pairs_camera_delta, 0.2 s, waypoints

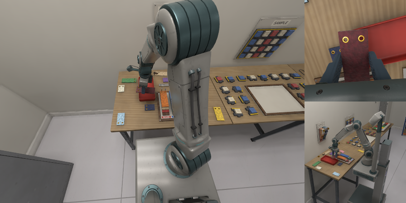R -55 -82 731, -11 56 82, 10 -82 57, 47. Base. Head -5 56. Camera 695, 0 -56 -83

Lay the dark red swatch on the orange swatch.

position x=+75 y=-6 z=+4 rotation rx=-2.4 ry=+23.5 rz=+34.6 grip=-10 | base forward=+1 left=+0 turn_left=+0.0 | head pan=-0.2 tilt=+0.0
